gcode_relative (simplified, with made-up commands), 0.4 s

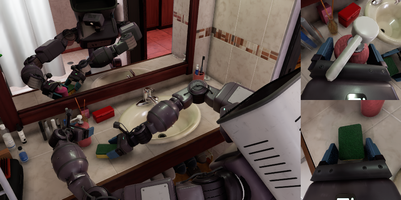R 784 286 831, 56 66 -49, 76 -65 0, 74. L 940 338 887, 40 -82 -41, -90 -44 0, 87. Camera 29 709 1699, 61 -55 -57, -67 -74 -1

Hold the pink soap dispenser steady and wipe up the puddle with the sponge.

T1 G91 G1 X-1.6 Y-1.0 Z6.3 A0.0 B0.0 C0.0 S94.0
T2 G91 G1 X-2.9 Y6.6 Z2.8 A0.0 B0.0 C0.0 S93.8
